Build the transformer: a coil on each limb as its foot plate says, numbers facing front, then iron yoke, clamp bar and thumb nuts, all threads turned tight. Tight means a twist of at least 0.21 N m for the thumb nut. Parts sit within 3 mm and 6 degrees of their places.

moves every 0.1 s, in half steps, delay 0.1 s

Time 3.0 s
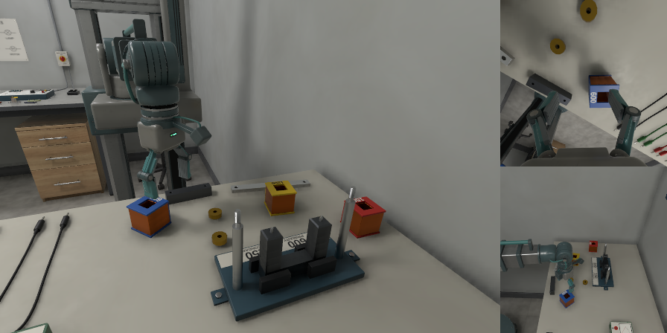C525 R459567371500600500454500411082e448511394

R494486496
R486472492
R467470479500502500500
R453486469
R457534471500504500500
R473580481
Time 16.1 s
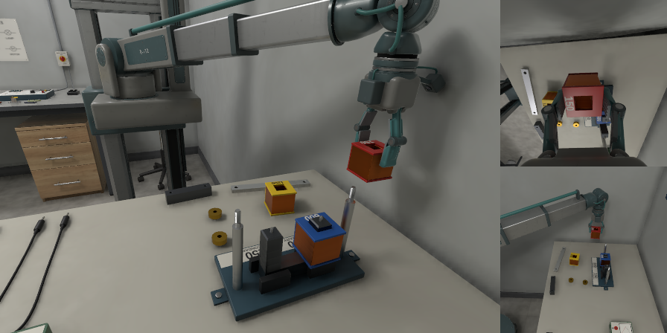C525 R555543365500600500533500405057e535489380

R388462419
R380486414500498500500
R379504412500496502500
R379512412
R381518412500496502500
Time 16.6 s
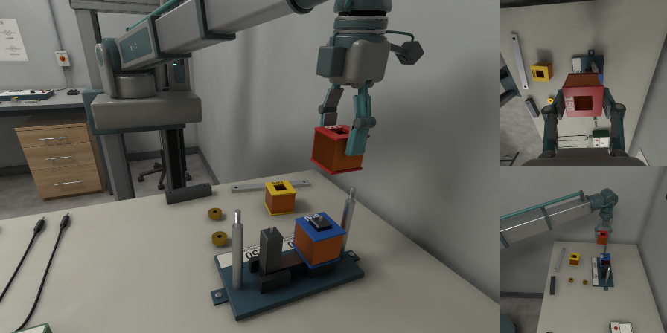C525 R534534349501600500534500406057e514482365

R386524419
R414540439
R447554462
R476554483
R492542494
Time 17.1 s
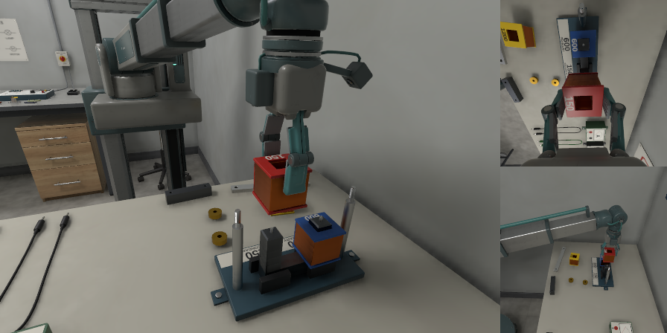C525 R509541332500600501536501407057e495488352

R498526498
R500516500
hold
hold
hold
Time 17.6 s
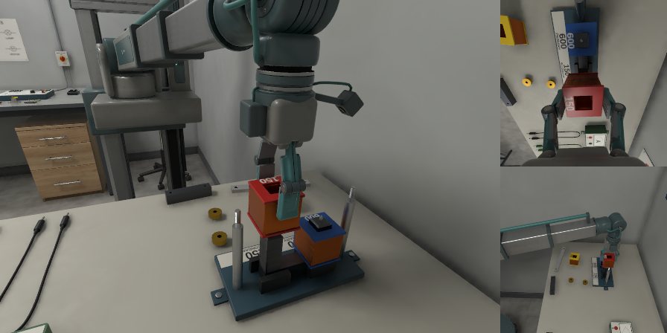C525 R508548331499600500536500407057e495494351

R500506500
R500516500
R500524502
R500526502
R500526502
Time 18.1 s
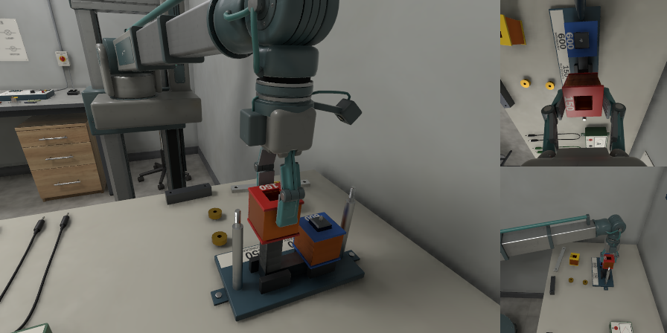C525 R509551331499600500536500407057e495496351

R500530500
R500542500
R500552500
R498556500
R500554500
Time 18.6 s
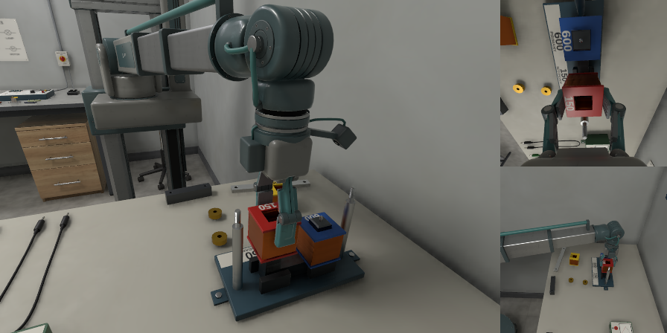C525 R509560331499600500536500407057e495504351

R500542500
R500530500
R500518500
R500510500
hold
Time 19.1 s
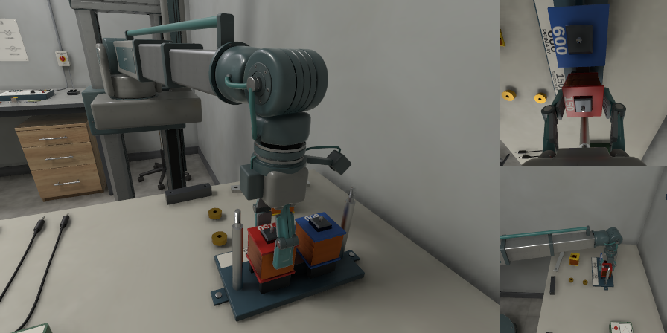C525 R509569331500600500536500407057e495512351

hold
R500502500500500498517
hold
hold
R500500500
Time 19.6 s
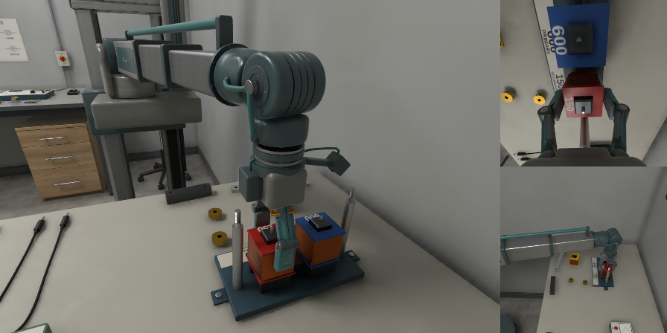C525 R509569331501600500536500407069e494512351

R500496500
R500480500
R498458502
R496420506
R485392518500498502476
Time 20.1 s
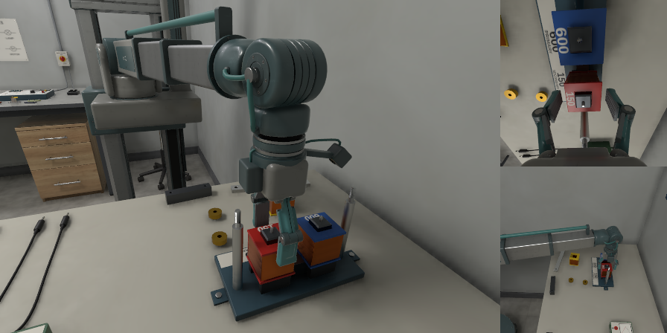C525 R508565331501600500536500407074e494510352

R462404551
R437440586500496500500
R419488614
R410520623500496500500
R410536627
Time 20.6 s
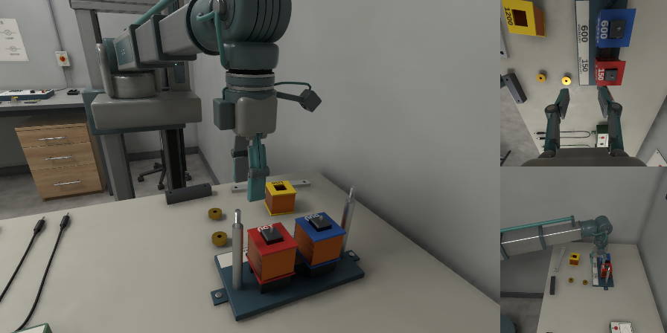C525 R497551346500600500538500407050e485496364

R410540627500496500500
R410540625500496500500
R408542625
R408542625502496502500
R410542623
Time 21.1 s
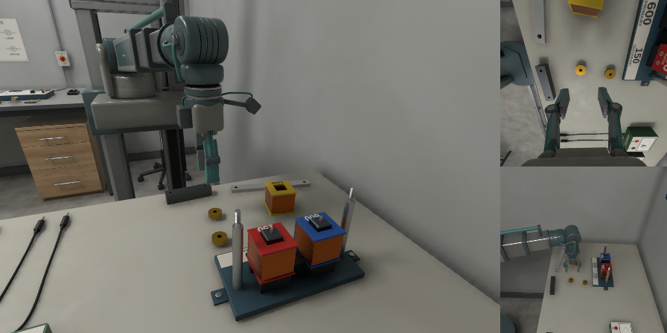C525 R477560374500600499540499408050e465504392

R425546606500496500500
R441550584
R464548551
R483542524
R496532506
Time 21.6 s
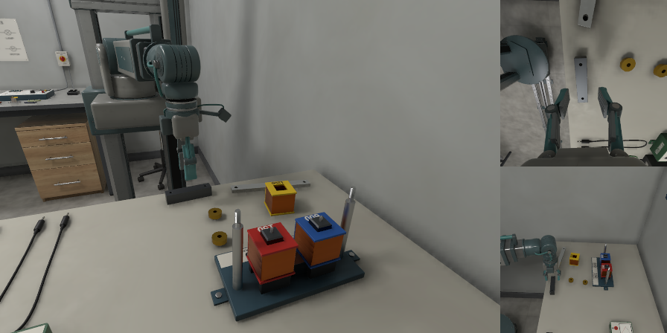C525 R463570393500600499542499409050e450512414

R500522500
hold
hold
hold
R500510500
R500522500
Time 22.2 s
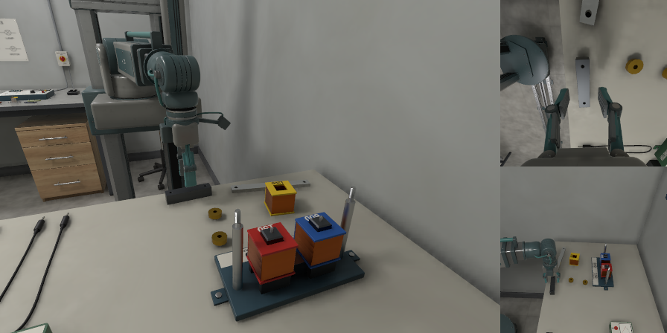C525 R463573393500600500542500409050e449516415

R500540498
R500554498
R500552498
R500540500
R500520500
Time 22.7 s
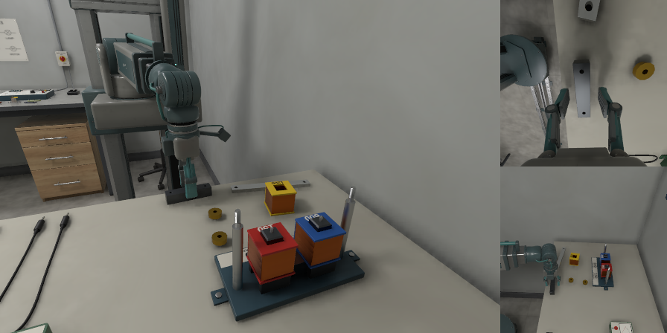C525 R463582393500600500542500409050e449523414

hold
R500502500
R500500500500500500460
R500500500500500500460
R500500500500500500460
hold
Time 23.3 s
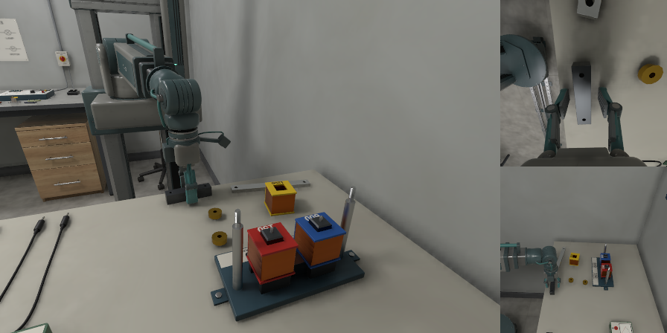C525 R463585393500600500542500409048e449525414

R500500500500500500460
R500500500500500500468
hold
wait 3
R502484498
R506464494
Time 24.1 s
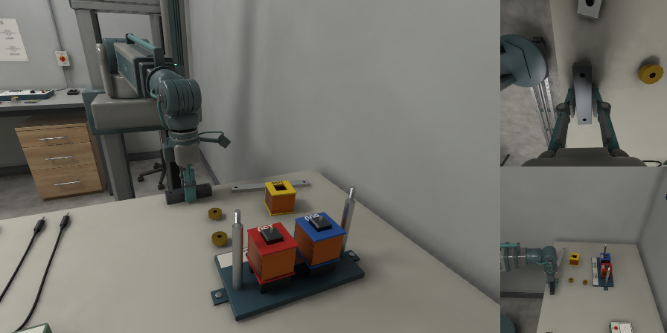C525 R463585393500600500542500409025e449525414

R523438475
R543420453
R570424426502502500500
R587436409
R595450397500504500500
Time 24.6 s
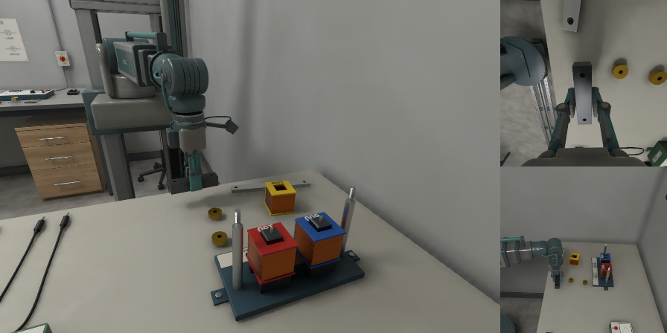C525 R468574388500600500542500409025e456515407

R597454395
R597456395500504500500
R599456395500504500500
R599456395
R599454395498504500500
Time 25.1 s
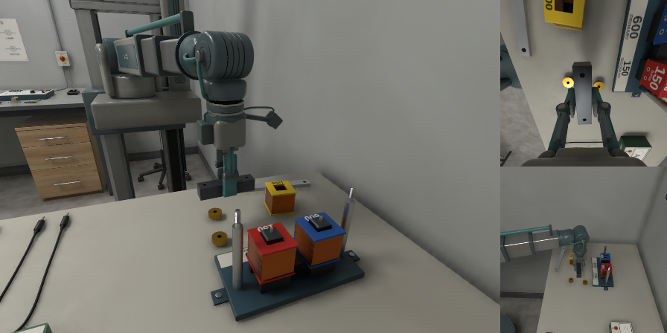C525 R491563363500600501539501408025e477507383

R597456397
R593458399500504498500
R581464412
R564472430500502500500
R543490455
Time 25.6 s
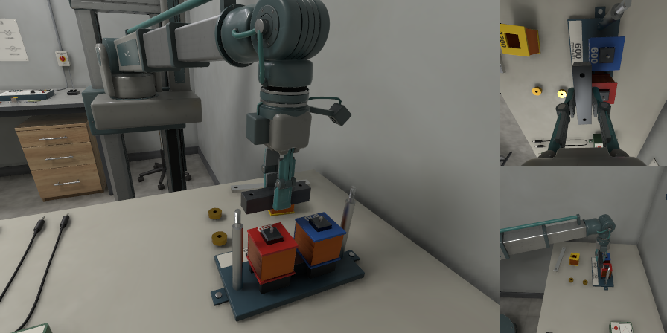C525 R510555343500600500537500407025e497499361

R525504475
R512512490
R504510496
hold
hold
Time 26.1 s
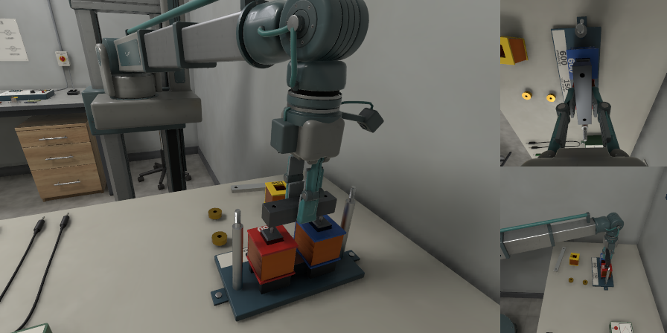C525 R518555335500600500537500407025e503500354

hold
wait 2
R498504502
R498512502
R498518502
R500518500
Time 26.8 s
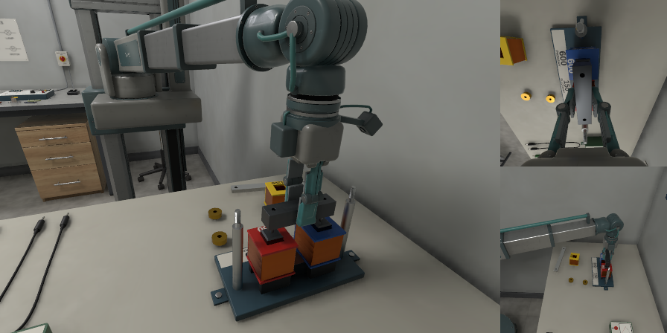C525 R518556335500600500537500407025e503501355

R500514500
R500510500
hold
hold
hold
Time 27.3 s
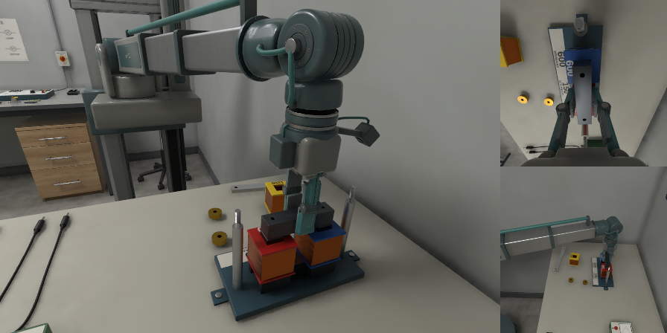C525 R518559335500600500537500407025e503504355

R500502500500502498517
hold
hold
R500502500500500500500
hold
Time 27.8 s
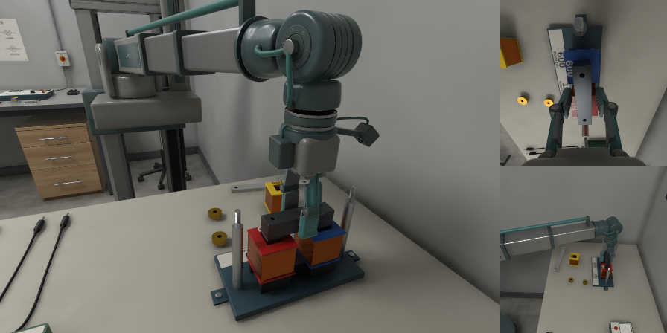C525 R518560335500600500536500407042e503504355

hold
R500490502
R500472500
R500438504
R500402510
R499398540500502500504
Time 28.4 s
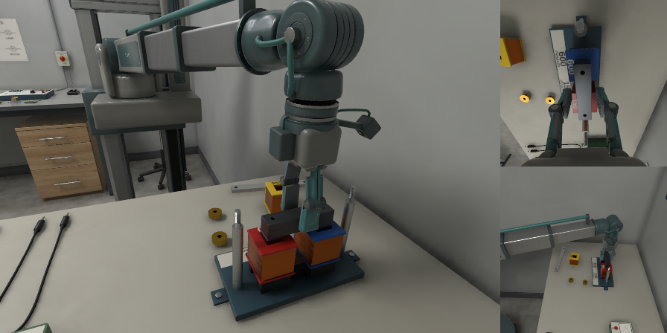C525 R518555335500600500536500407042e503500355

R495432586500506500500
R494484624500508500500
R494526644500510500500
R494550648500510500500
R494560648502510500500
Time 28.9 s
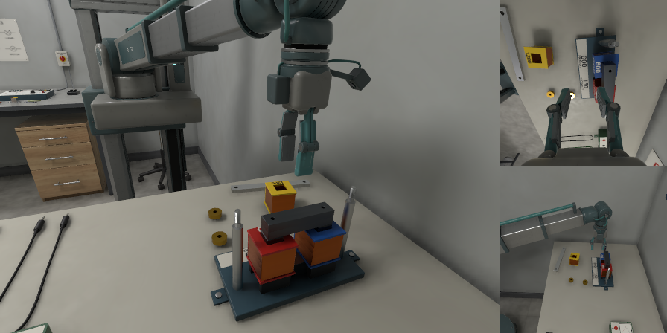C525 R517544353500600500532499405046e501491372

R494560648502510500500
R494562648502508500500
R494560648500510500500
R494560646500510500500
R494562634500508500500
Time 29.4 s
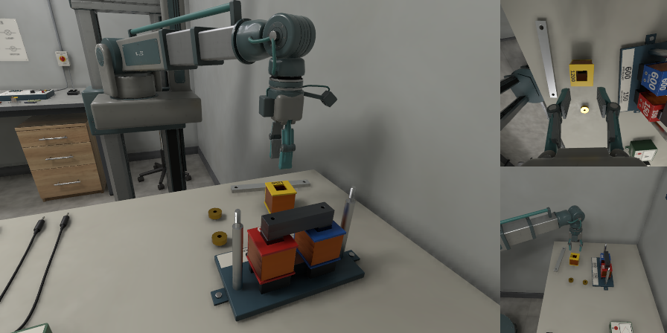C525 R516557386500600500525500403046e497503403

R495564610502506500500
R496560574502504500500
R499550538
R500538514
R500526504
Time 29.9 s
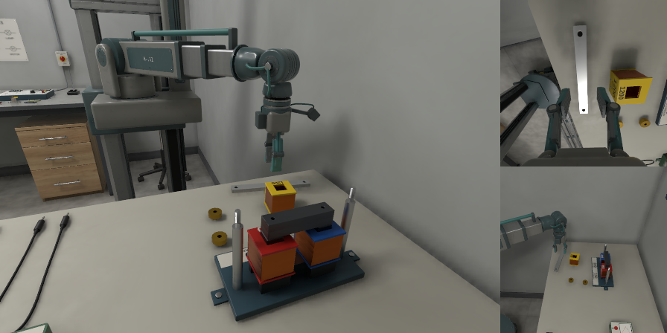C525 R515571408500600500520500402046e495514423

R500516500
R500506500
hold
hold
R500510500
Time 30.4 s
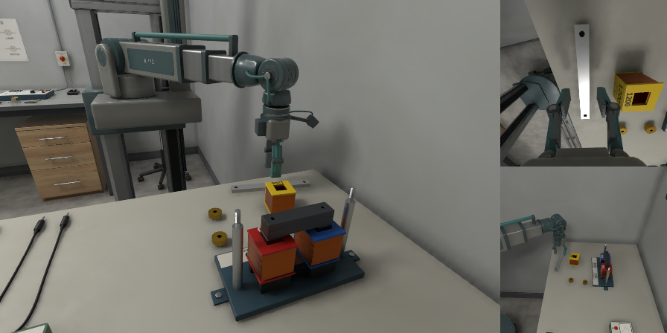C525 R515574408500600500520500402046e495517423

R500522500
R500540498
R500554498
R498552498
R500540500
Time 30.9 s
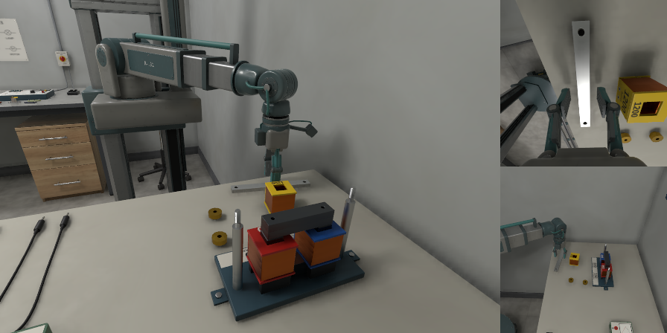C525 R515580408500600500520500402046e495522423

R500522500
hold
hold
R498500500500502500460
R498500500500502500460
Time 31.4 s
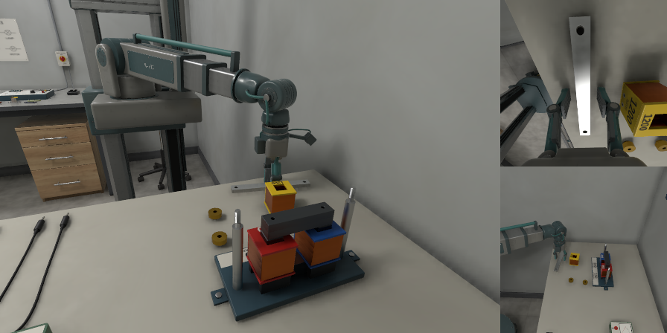C525 R515585408500600500520500402046e495526423

R500500500500500500460
R500500500500500500462
hold
hold
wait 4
R500482500
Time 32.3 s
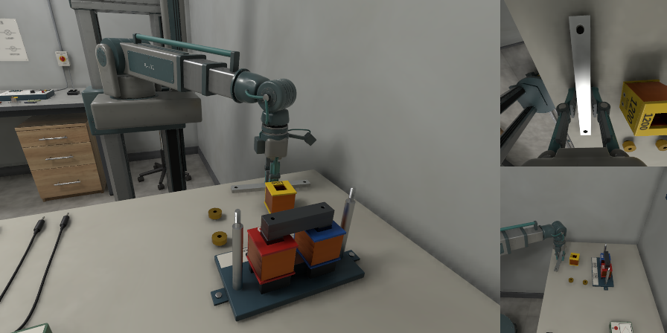C525 R515585408500600500520500402023e495526423

R500460498
R500424486
R501394470500498500500
R504382442500496500500
R504386416500494500500
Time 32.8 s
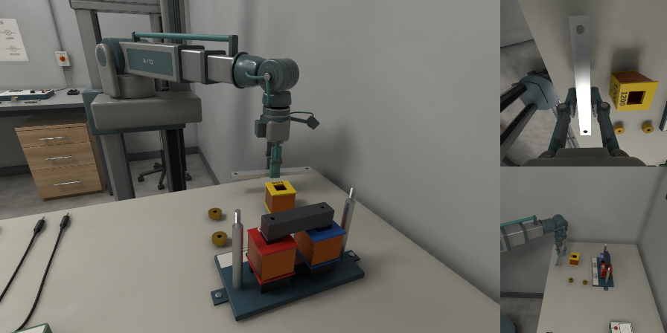C525 R515571405500600500520500402023e495517421

R505406388500492500500
R506426370500492500500
R504444358498490500500
R504454354498490500500
R504458352498490500500
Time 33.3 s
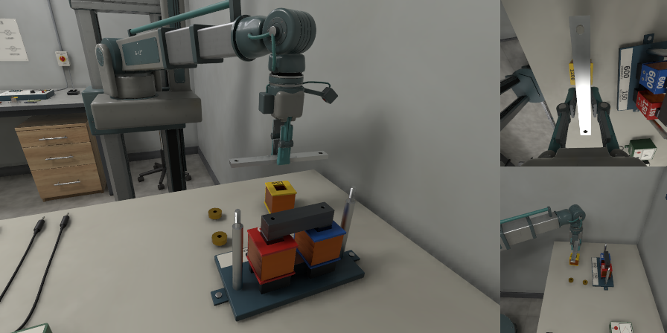C525 R516553379500600500526500404023e498500399

R506458352500490500500
R506460352500490500500
R506462356500492500500
R504468374498492500500
R503474400498494500500
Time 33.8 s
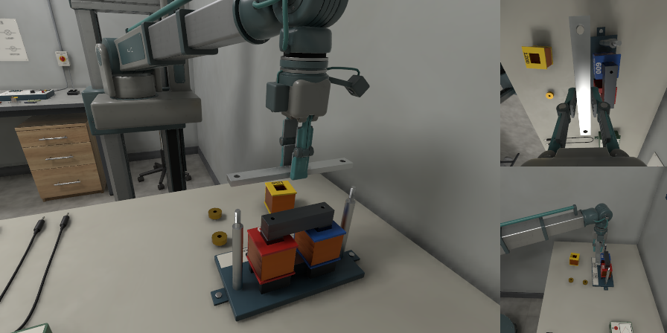C525 R517545350500600501533500406023e501492368

R502492434
R501506460
R501514482500498500500
R500512494
hold
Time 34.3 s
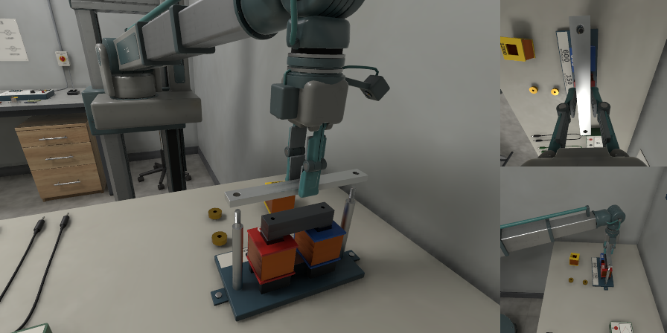C525 R518544335500600500536500407023e502490355

hold
hold
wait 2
R502508500
R502516500
R502522500
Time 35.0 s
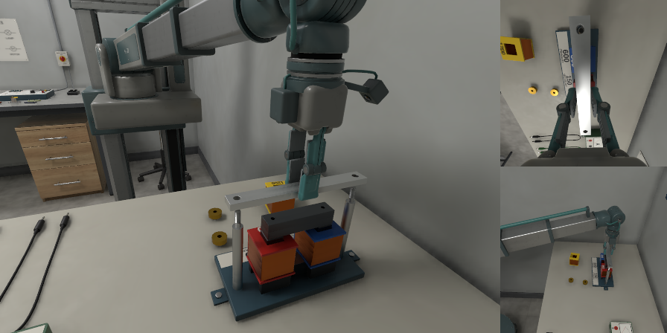C525 R518545335500600500536500407023e502491354

R500520500
R500514500
hold
hold
hold
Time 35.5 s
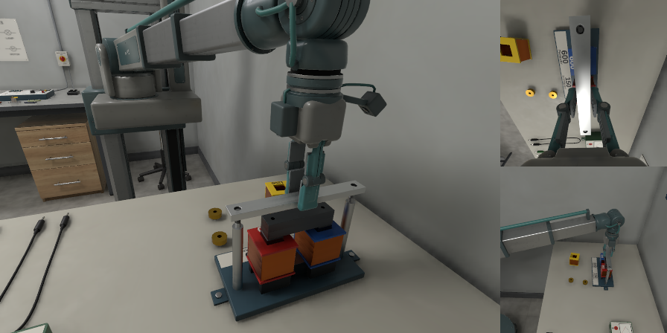C525 R518549335500600500536500407023e503495354

R500502500
R500506500
R500510498
R500512498
R498510498
R498510500
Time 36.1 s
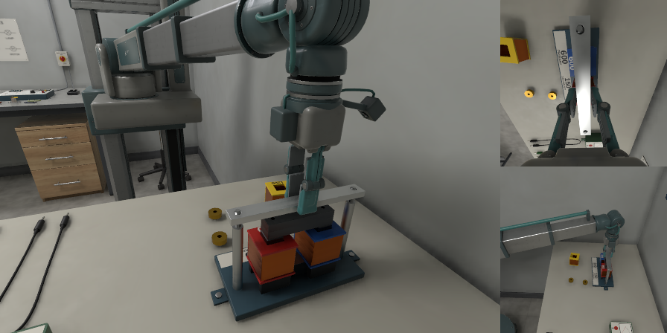C525 R518551334500600500536500407023e503496354

R500508500
hold
R502504502
hold
R502504504500500500500
